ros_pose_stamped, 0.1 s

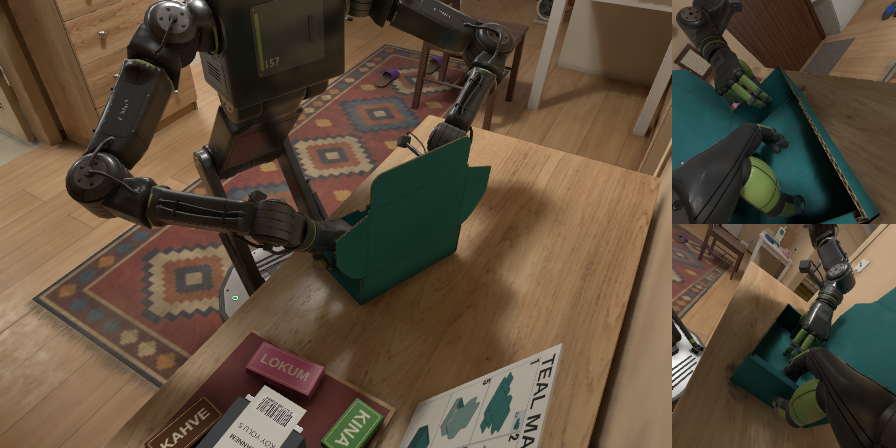R 436 -117 45, 1 13 -99, -1 99 13, 11, tips 16 34 123, 23 60 124, 6 60 124, -10 43 55, -22 42 50. L 442 49 17, 9 -1 -100, -8 100 -2, 70, tips 15 -4 124, 25 -89 126, 7 -89 126, -10 -40 65, -21 -39 59. Base. Camera 1006 -490 752, -62 41 -67, 57 82 -3
right_pose: {position: {x: 0.4355, y: -0.1166, z: 0.0451}, orientation: {x: -0.004, y: 0.998, z: 0.065, w: 0.006}}
right_gripper: {position: 0.0108}
right_thumb: {thumb_x: 0.0157, thumb_y: 0.0344, thumb_z: 0.1231}
right_index: {index_x: 0.0233, index_y: 0.0604, index_z: 0.1243}
right_middle: {middle_x: 0.0064, middle_y: 0.0602, middle_z: 0.1240}
right_ring: {ring_x: -0.0100, ring_y: 0.0432, ring_z: 0.0550}
right_little: {little_x: -0.0222, little_y: 0.0421, little_z: 0.0505}
left_pose: {position: {x: 0.4421, y: 0.0489, z: 0.0175}, orientation: {x: -0.042, y: 0.998, z: -0.006, w: 0.047}}
left_gripper: {position: 0.0703}
left_thumb: {thumb_x: 0.0153, thumb_y: -0.0038, thumb_z: 0.1242}
left_index: {index_x: 0.0247, index_y: -0.0888, index_z: 0.1256}
left_middle: {middle_x: 0.0065, middle_y: -0.0894, middle_z: 0.1256}
left_ring: {ring_x: -0.0099, ring_y: -0.0397, ring_z: 0.0654}
left_little: {little_x: -0.0214, little_y: -0.0392, little_z: 0.0594}
base: {forward: 0.0000, left: 0.0000, turn_left: 0.000}

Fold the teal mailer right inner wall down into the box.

right_pose: {position: {x: 0.4347, y: -0.1144, z: 0.0454}, orientation: {x: -0.002, y: 1.000, z: 0.017, w: 0.000}}
right_gripper: {position: 0.0000}
right_thumb: {thumb_x: 0.0157, thumb_y: 0.0378, thumb_z: 0.1222}
right_index: {index_x: 0.0231, index_y: 0.0588, index_z: 0.1242}
right_middle: {middle_x: 0.0059, middle_y: 0.0591, middle_z: 0.1237}
right_ring: {ring_x: -0.0101, ring_y: 0.0422, ring_z: 0.0560}
right_little: {little_x: -0.0215, little_y: 0.0416, little_z: 0.0510}
left_pose: {position: {x: 0.4399, y: 0.0522, z: 0.0030}, orientation: {x: -0.047, y: 0.998, z: -0.001, w: 0.045}}
left_gripper: {position: 0.0674}
left_thumb: {thumb_x: 0.0225, thumb_y: -0.0073, thumb_z: 0.1246}
left_index: {index_x: 0.0227, index_y: -0.0890, index_z: 0.1254}
left_middle: {middle_x: 0.0059, middle_y: -0.0890, middle_z: 0.1261}
left_ring: {ring_x: -0.0099, ring_y: -0.0397, ring_z: 0.0656}
left_little: {little_x: -0.0208, little_y: -0.0399, little_z: 0.0591}
base: {forward: -0.0001, left: -0.0001, turn_left: 0.000}
